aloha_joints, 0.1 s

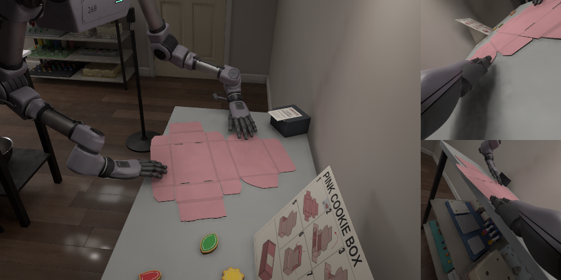R joints -37 1 110 54 -49 -79, 212 -139 764, 16 19 -97, 60 76 25, 30, tips 56 104 75, 30 143 97, 5 154 102, -20 144 97, -44 122 85. L joints -2 22 78 75 -58 -81, 416 295 764, 15 -20 -97, -55 80 -25, 30, tips 55 -104 74, 30 -143 97, 5 -154 101, -20 -145 97, -44 -122 85. Torso joints 647. Base. Camera 745 -813 1506, -31 77 -56, 92 39 2
[-0.029, 0.388, 1.364, 1.308, -1.018, -1.417, 0.31, 0.055, -0.104, 0.074, 0.030, -0.143, 0.097, 0.005, -0.154, 0.101, -0.020, -0.145, 0.097, -0.044, -0.122, 0.085, -0.645, 0.013, 1.914, 0.942, -0.855, -1.385, 0.31, 0.056, 0.104, 0.075, 0.030, 0.143, 0.097, 0.005, 0.154, 0.102, -0.020, 0.144, 0.097, -0.044, 0.122, 0.085, 0.647, 0.000, 0.000, 0.000]

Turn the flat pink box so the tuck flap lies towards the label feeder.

[0.086, 0.350, 1.249, 1.225, -1.095, -1.442, 0.15, 0.056, -0.104, 0.074, 0.030, -0.141, 0.099, 0.005, -0.143, 0.112, -0.020, -0.144, 0.098, -0.044, -0.122, 0.085, -0.649, -0.063, 1.916, 0.825, -0.874, -1.353, 0.15, 0.056, 0.104, 0.075, 0.030, 0.141, 0.100, 0.005, 0.140, 0.114, -0.020, 0.142, 0.100, -0.044, 0.122, 0.085, 0.646, 0.000, 0.000, 0.000]
